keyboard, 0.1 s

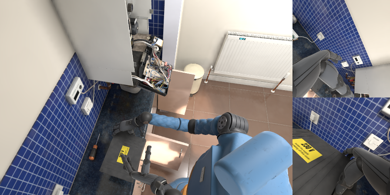R -182 1157 478, -22 97 -13, -98 -21 7, 96, tips 17 -17 120, 30 117 117, 6 108 124, -18 107 121. L -68 783 241, -18 1 98, 88 -44 17, 96, tips 17 13 122, 29 -106 124, 6 -107 125, -18 -107 121. Camera 1302, -3 84 55, 100 4 0

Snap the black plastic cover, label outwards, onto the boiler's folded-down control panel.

R> r4
